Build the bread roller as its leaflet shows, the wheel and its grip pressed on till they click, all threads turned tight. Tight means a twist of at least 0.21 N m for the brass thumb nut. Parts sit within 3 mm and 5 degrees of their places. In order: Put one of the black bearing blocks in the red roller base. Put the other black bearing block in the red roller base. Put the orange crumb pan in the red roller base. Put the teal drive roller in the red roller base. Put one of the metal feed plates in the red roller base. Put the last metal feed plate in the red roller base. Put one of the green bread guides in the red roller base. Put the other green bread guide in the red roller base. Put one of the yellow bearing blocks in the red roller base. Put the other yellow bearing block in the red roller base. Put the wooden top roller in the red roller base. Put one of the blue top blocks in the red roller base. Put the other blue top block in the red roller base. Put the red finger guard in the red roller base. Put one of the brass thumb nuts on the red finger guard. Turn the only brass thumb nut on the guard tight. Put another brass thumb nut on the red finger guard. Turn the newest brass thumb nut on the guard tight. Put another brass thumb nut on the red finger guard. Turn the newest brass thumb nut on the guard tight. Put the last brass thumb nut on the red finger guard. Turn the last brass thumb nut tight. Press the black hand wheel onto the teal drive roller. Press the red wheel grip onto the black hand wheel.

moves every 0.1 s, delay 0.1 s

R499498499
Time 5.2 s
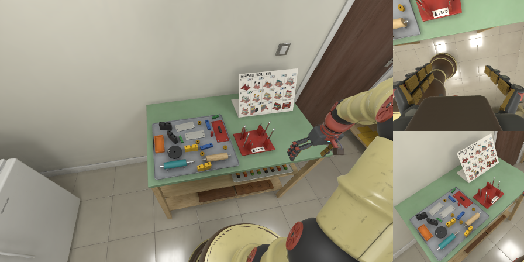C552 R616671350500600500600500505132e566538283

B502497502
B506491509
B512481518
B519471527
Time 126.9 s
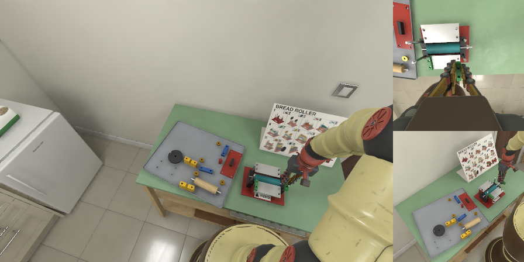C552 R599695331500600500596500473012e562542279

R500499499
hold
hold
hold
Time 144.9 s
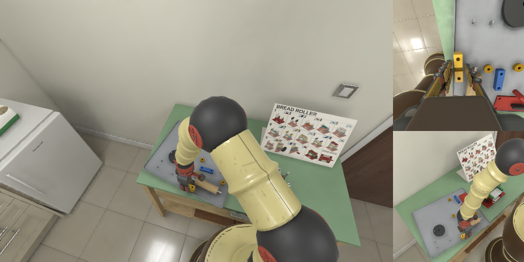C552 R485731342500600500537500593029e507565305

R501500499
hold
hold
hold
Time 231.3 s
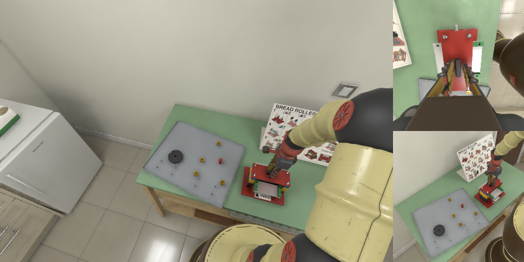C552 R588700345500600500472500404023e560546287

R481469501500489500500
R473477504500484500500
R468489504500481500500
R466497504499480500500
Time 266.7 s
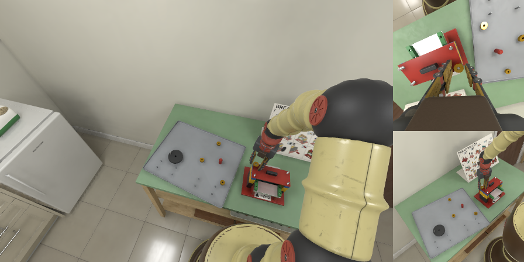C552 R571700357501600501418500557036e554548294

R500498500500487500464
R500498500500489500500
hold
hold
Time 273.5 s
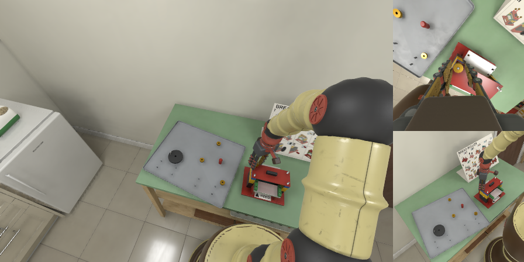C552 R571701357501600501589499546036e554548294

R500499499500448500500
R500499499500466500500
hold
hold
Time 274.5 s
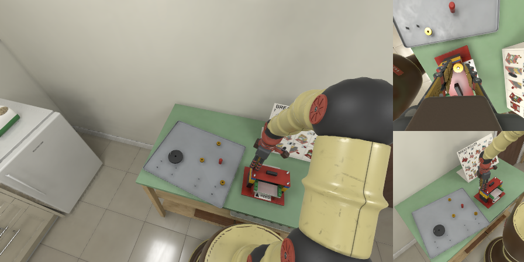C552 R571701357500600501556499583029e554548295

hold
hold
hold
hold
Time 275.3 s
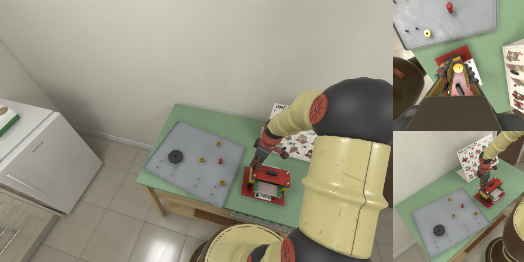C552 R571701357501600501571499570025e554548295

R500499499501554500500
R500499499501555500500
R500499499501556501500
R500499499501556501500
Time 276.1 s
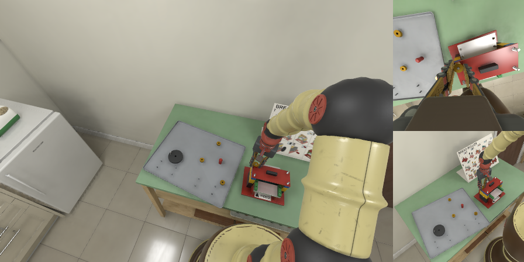C552 R571701357501600501573500432025e554548295

R500499499501556501500
R500499499501556501500
R500499499501556500500
R500499500501556500500
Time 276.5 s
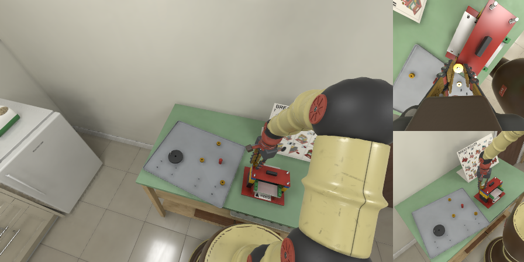C552 R571701357501600501506501400025e554548295

R500499500501556500500
R501499500501556501500
R502499499501557501500
R502499498501546500513
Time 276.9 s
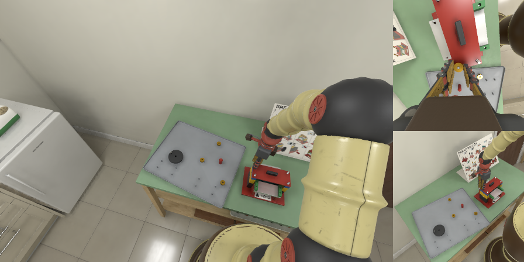C552 R571701357500600501435501424025e554548295

R501499498500525500500
R501499498500509500500
hold
hold
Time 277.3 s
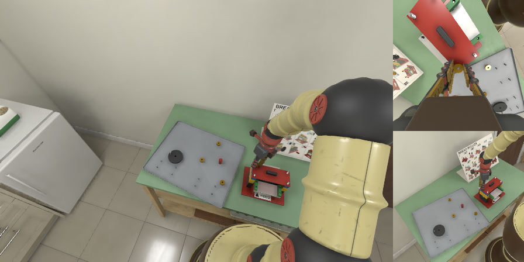C552 R571701357500600501420501440026e554548295

hold
R500498499
hold
hold
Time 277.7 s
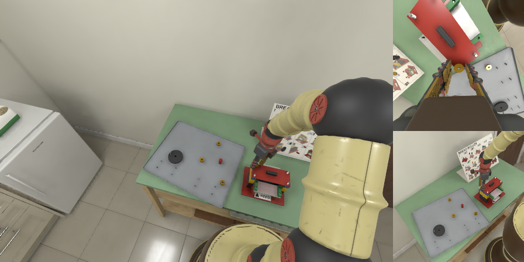C552 R571701357500600501420501440038e554548295

hold
hold
R500490499
R499480499500499500503
R494474501500493500500
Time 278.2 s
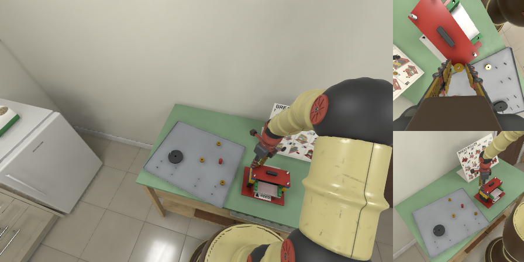C552 R571697357500600501420501440038e553546292

R489477502500487500500
R485487505500483500500
R484498506500481500500
R483505507500480500500
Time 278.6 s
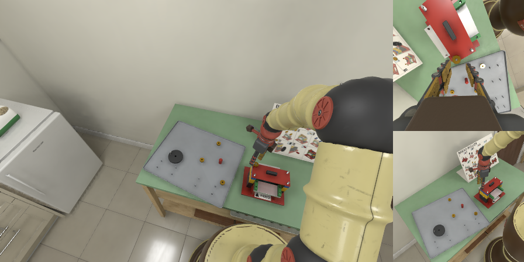C552 R566692360501600501434501425041e551544291

R483507506500479500500
R483507505500479500500
R483507504500480501500
R483507505500480501500
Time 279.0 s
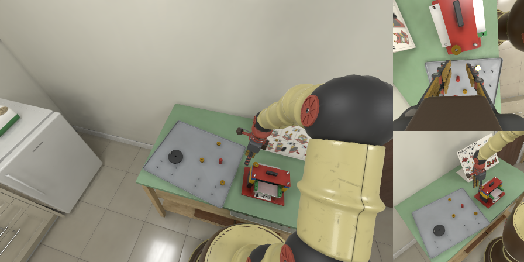C552 R559695362501600501459501409041e548546294

R483508505500480501500
R483508506500479500500
R483507506500479500500
R483507506501480500500
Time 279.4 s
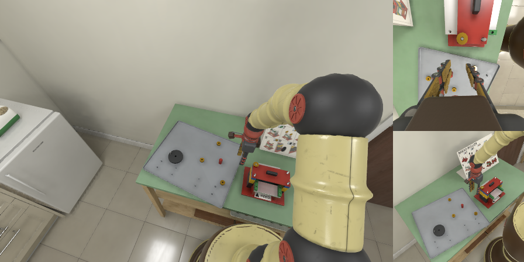C552 R552699365500600501487501401041e546549298

R483507505501480501500
R483507505500480501500
R484507506500479501500
R484508506500479500500
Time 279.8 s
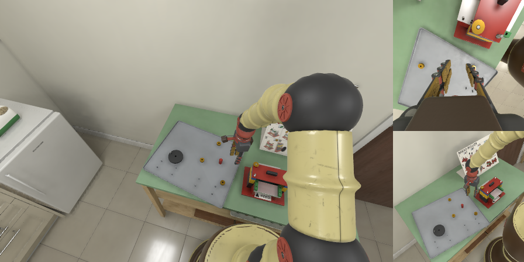C552 R545703368500600501515501401041e543551302

R484508505500480500500
R483507505500480500500
R483507505500480501500
R483507506500479501500
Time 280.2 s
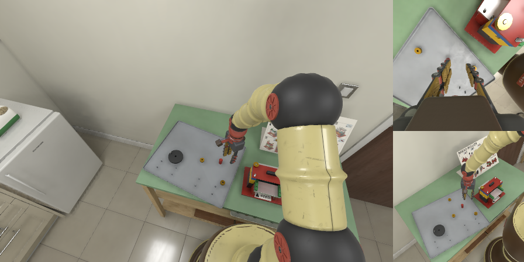C552 R538706370500600500542500409041e540554306

R484507506501480501500
R484507506501480500500
R484507505500480500500
R483507505500479500500
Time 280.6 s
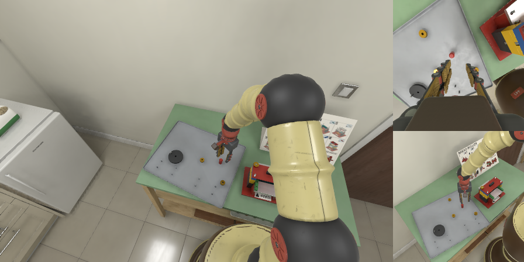C552 R532710373500600500566500425041e536557309

R483508506500479501500
R484507506501480501500
R484507505500480501500
R484507505500480500500
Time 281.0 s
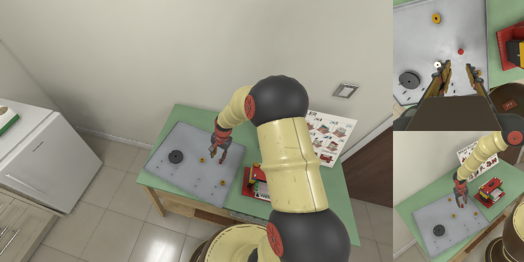C552 R525713376500600500585500447041e533560313

R484507506500479500500
R484508506501479500500
R484507506501480501500
R484507505500480501500
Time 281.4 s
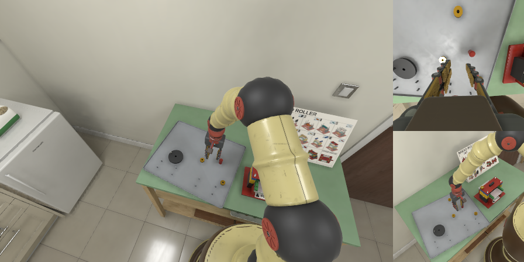C552 R518717378500600500596500473041e529563316

R484507505500480501500
R484507506500480500500
R483508505500480500500
R483507507501479500500
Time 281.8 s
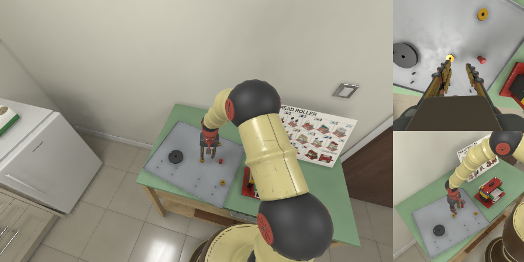C552 R511721381500600499600500501041e525567319

R485509505501480501500
R489515504501485501500
R494521501500492501500
R498519500500497500500
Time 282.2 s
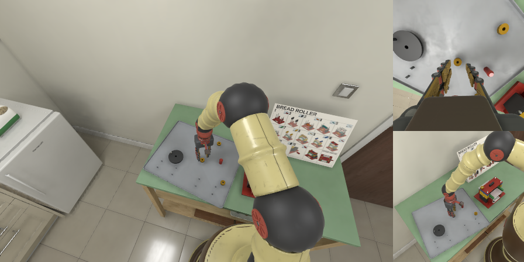C552 R506727383500600500597500523041e522572323

R500512500
R501504499
hold
hold
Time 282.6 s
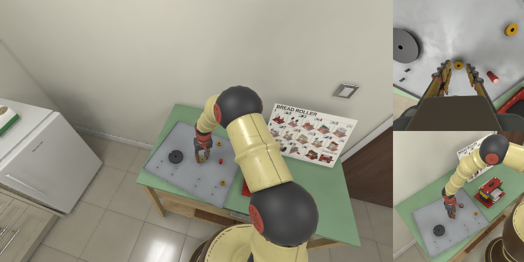C552 R506731383500600500597500523041e521575324

hold
hold
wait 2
R502498499
hold
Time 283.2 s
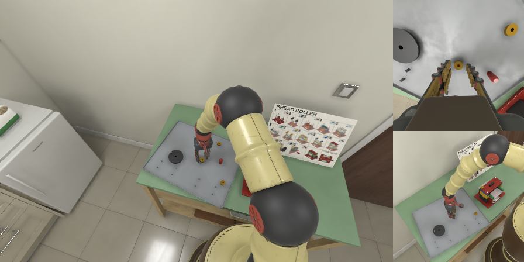C552 R506731383500600500597500523041e521575325

hold
hold
R501504499500499500500
R500509499500499501460
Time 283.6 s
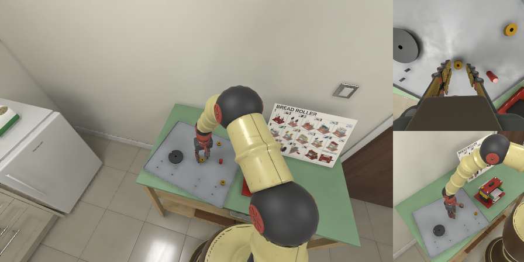C552 R506731383500600500597500524041e521575325

R500511499
R500507500
R501504499
hold
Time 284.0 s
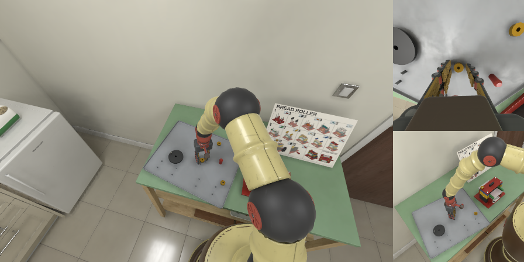C552 R506735383500600500597501524036e521578327

hold
hold
hold
hold
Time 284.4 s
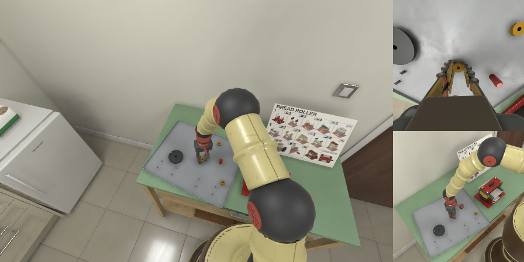C552 R506735383500600500597500524025e521578327

hold
R501489499
R502480499500499500500
R503468499500497500500
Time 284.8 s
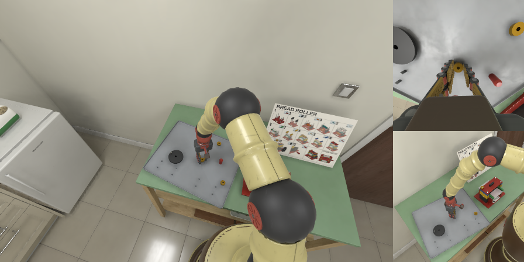C552 R506732383499600500597500524024e521576325

R506464496500495500500
R511468493500490500500
R516477490500484500500
R519485488499481500500
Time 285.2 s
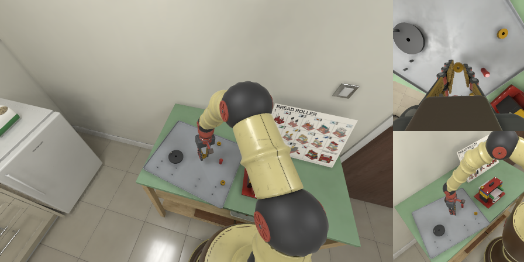C552 R509721381499600501593500537024e525567319

R519487488500480500500
R519488488500480499500
R519488488500480499500
R518488488500480500500
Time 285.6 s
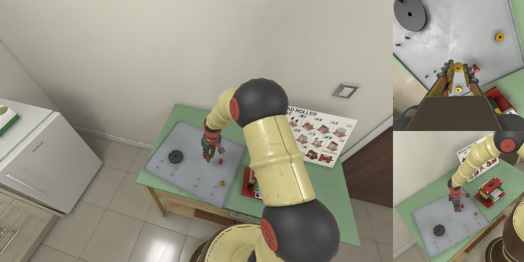C552 R516716377500600501579500562024e528562314

R518489487499480500500
R519488488500480500500
R519488488500480499500
R519488489500480500500
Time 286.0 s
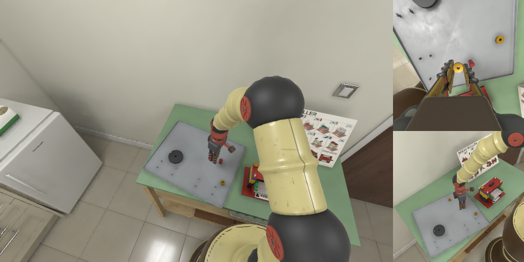C552 R523712372500600501558500581024e532558310

R519488488500480500500
R519488488500481500500
R519489488500481499500
R519489488499480499500
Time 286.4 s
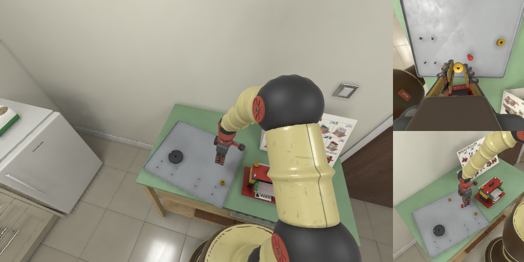C552 R530708368500600501534500594024e536554305

R519488489499480500500
R519488488500480500500
R519488488500480500500
R519488488500480500500
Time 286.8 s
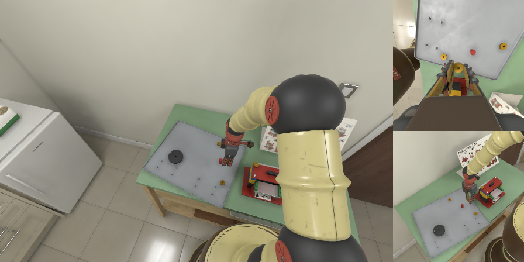C552 R538704363500600500506500600024e540550300

R518488488500480500500
R518489488500480500500
R519489488500480499500
R519488488500481499500
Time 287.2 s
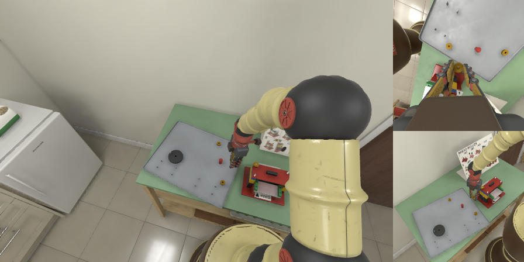C552 R545700359500600500478499598024e543547295

R519488488500481500500
R518489488500480500500
R519489488499480500500
R519489488499480499500
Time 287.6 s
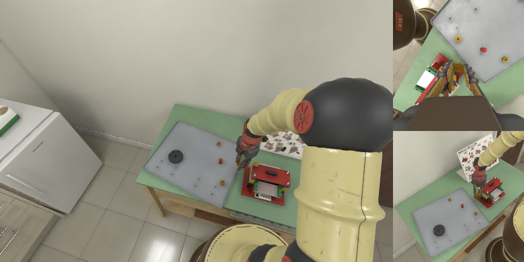C552 R552696354500600500453499588024e546544289

R519488488500480500500
R518488488500480500500
R518488488500480500500
R518488489500480499500
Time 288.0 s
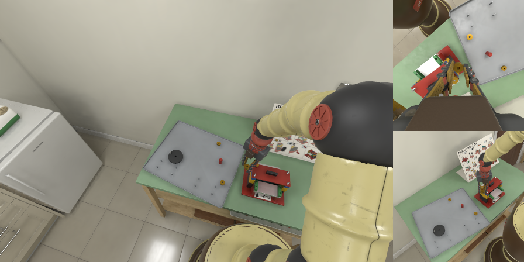C552 R559692350499600500430499571024e548542284

R518489488500480499500
R518490487500480500500
R517492488500481500500
R513502491499486500500
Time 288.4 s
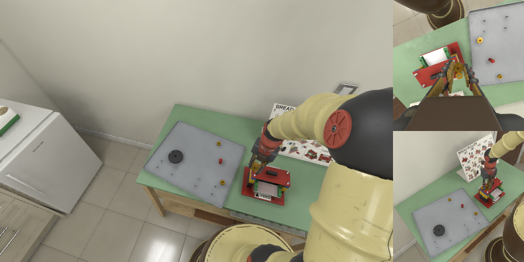C552 R566688346499600501413499550024e549540278

R508513495499492499500
R503516498
R501512499
R500504499501500500500
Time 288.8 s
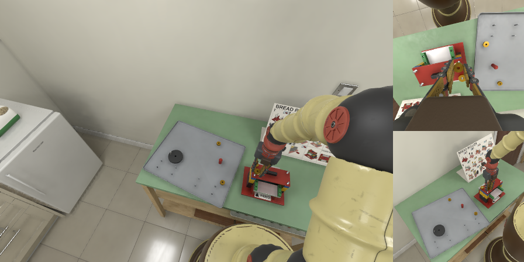C552 R568694344500600499410500543024e551542282

hold
hold
hold
hold
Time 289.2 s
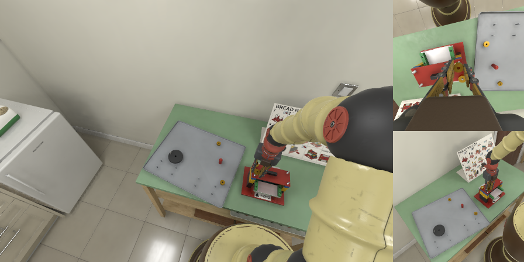C552 R568694344500600500410500543024e551542282

hold
hold
R499499498
hold
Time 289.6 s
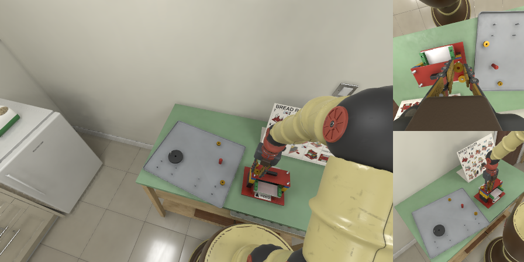C552 R568694344500600500410500543024e551542282

hold
hold
R500501500
R499504500501500499500
R499506500
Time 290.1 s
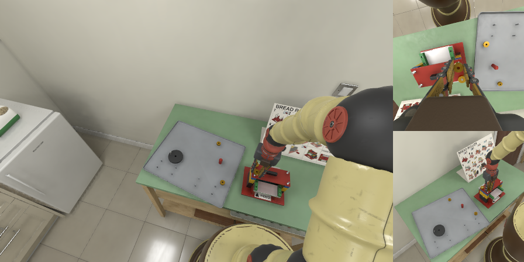C552 R568695344500600500410500543024e551542283

R499505499
R500505499
R501505499
R501506499
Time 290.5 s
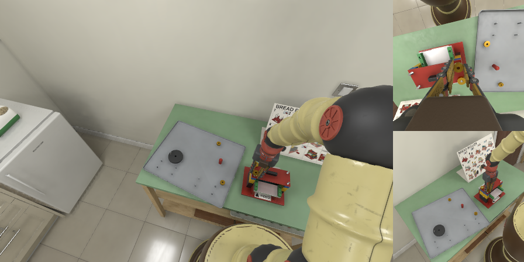C552 R567698344501600501410501543024e551544285

R500505499
R500502499
hold
hold
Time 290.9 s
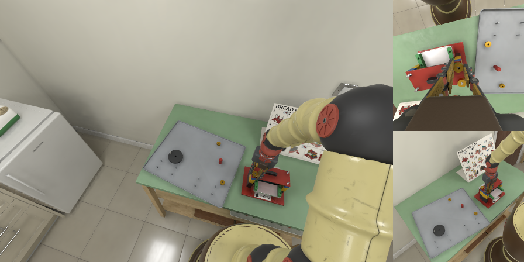C552 R567700344501600501410501543024e551544286

R501499500500522500500
R501499500501544500500
R501499499501556500500
R501499499501556500500
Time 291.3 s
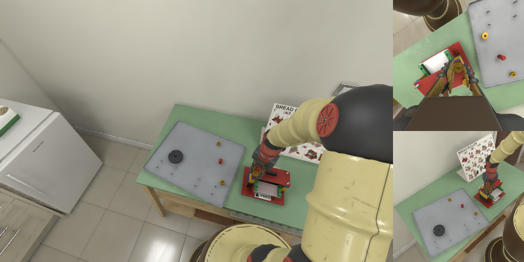C552 R568700344501600501439500580024e551544286

R501499499501557500500
R501499499501557500500
R501499499501557500500
R501499499501556500500
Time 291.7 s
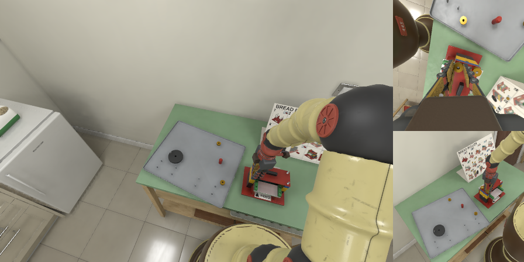C552 R568700344501600500514500599024e552544286

R501499499501556500500
R501499499502557500500
R501499499502557499500
R500499499501556499500
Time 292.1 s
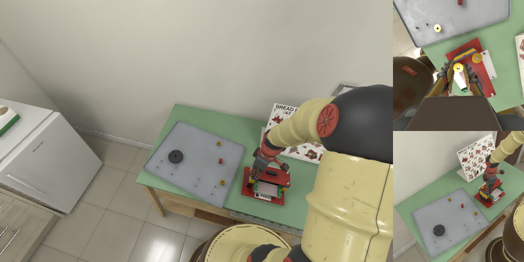C552 R568700344501600500580499560024e552544286

R500499499501556500500
R500499499501557500500
R500499499501557500500
R500499499501556499500
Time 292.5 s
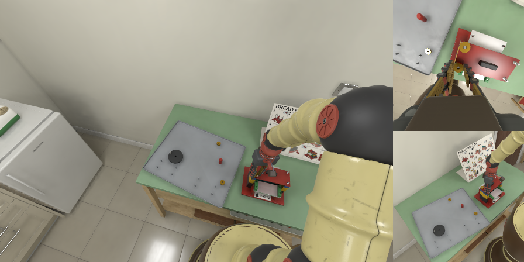C552 R567700344501600500599499486024e551544286

R500499499501556499500
R500499499501557500500
R500499499501557500500
R500499499501557500500
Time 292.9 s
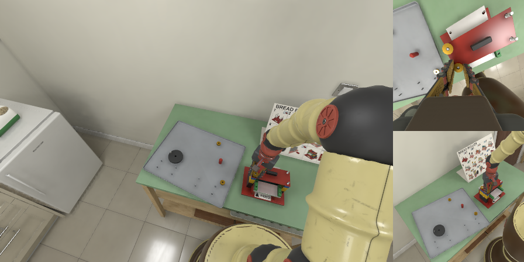C552 R567700344501600500560499420024e551545286

R500499499501556500500
R500499499501557500500
R500499499501557499500
R500499500501557499500
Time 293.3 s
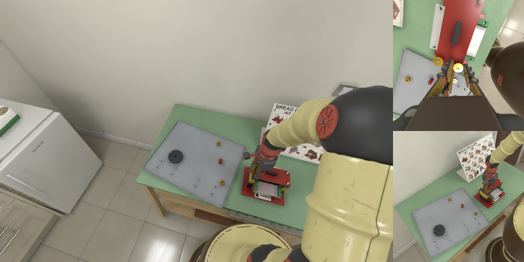C552 R567700344501600500486500401024e551545286

R500499500502556500500
R500499500502556500500
R500499500502557500500
R500499500501557500500
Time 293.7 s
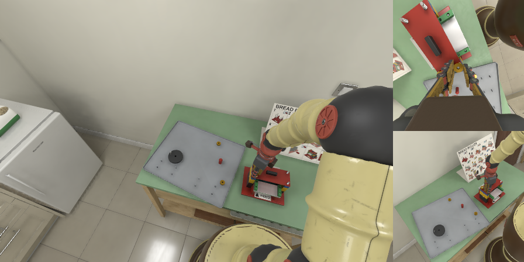C552 R567700344501600500420501440024e551545286

R501499500501557500500
R501499500501553499511
R500499500501535499500
R500499499
